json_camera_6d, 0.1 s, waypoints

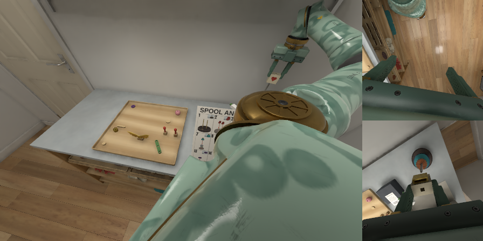R 449 -218 575, 1 66 75, 90 33 -30, 39. L -396 240 83, 0 67 74, -57 61 -55, 110. Base. Head -55 48. Camera 599, 0 -67 -74
{"right": {"position": [0.449, -0.218, 0.575], "rotation": [0.445, -0.676, 0.588, 0.895, 0.328, -0.301], "gripper": 0.039}, "left": {"position": [-0.396, 0.240, 0.083], "rotation": [0.819, 0.426, -0.385, -0.574, 0.609, -0.547], "gripper": 0.110}, "base": [0.000, 0.000, 0.000], "head": [-0.959, 0.839]}

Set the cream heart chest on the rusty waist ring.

{"right": {"position": [0.451, -0.219, 0.580], "rotation": [0.459, -0.667, 0.587, 0.889, 0.336, -0.312], "gripper": 0.033}, "left": {"position": [-0.396, 0.241, 0.084], "rotation": [0.819, 0.427, -0.383, -0.573, 0.610, -0.547], "gripper": 0.110}, "base": [-0.001, 0.000, 0.000], "head": [-0.954, 0.838]}
